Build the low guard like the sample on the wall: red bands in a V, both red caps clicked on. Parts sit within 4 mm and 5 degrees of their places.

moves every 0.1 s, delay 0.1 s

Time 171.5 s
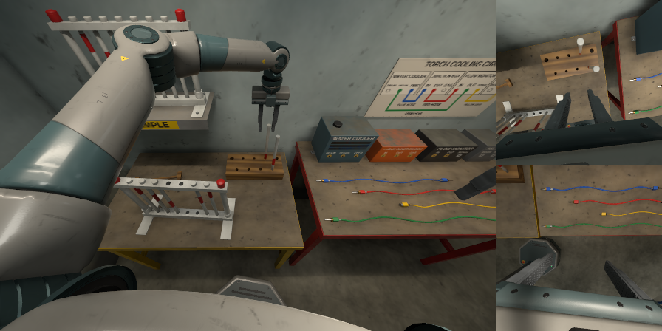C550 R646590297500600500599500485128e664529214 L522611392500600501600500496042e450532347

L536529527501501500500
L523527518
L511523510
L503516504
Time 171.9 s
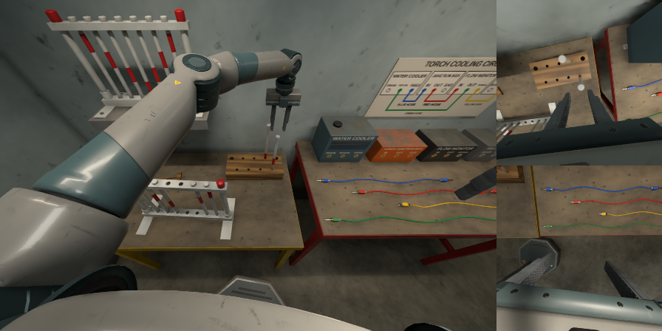C550 R646590297500600500599500485128e664529213 L535619402500600499600500494042e472543344

L499509501501500500500
hold
hold
hold
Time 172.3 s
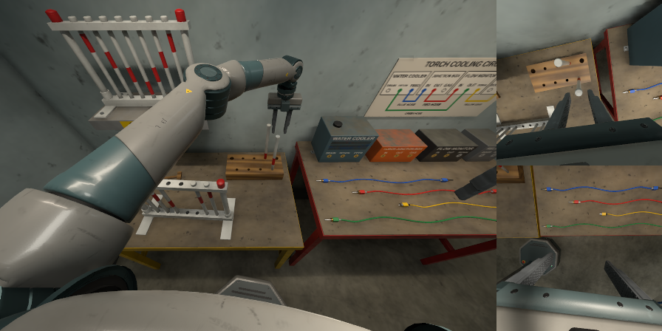C550 R646590297500600500599500486128e664529213 L537623403500600500600500494042e476547344

L498499498
hold
hold
hold
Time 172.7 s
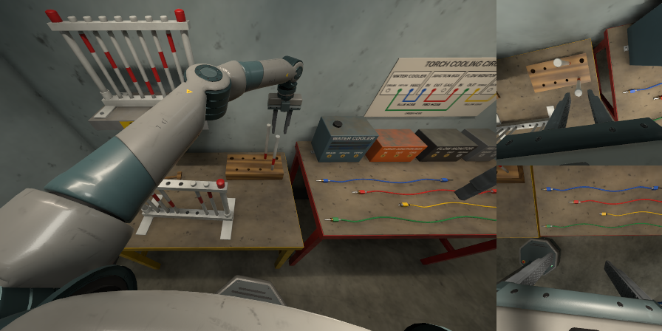C550 R646590297500600500599500486128e664529214 L536623403500600500600500494042e475547344

hold
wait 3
L497498497
hold
hold
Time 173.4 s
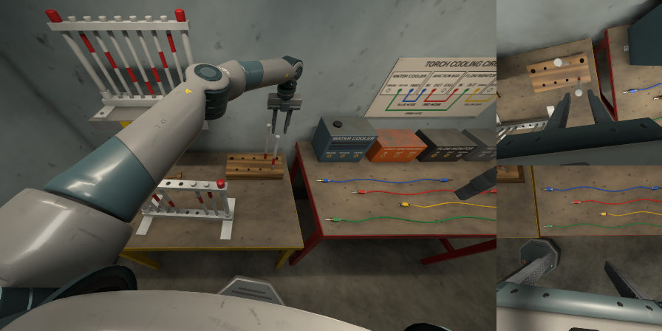C550 R646590297500600500599500486128e664529214 L536623403500600500600500494042e475547344

hold
hold
L499503498
L498507498500500500496
L498514498
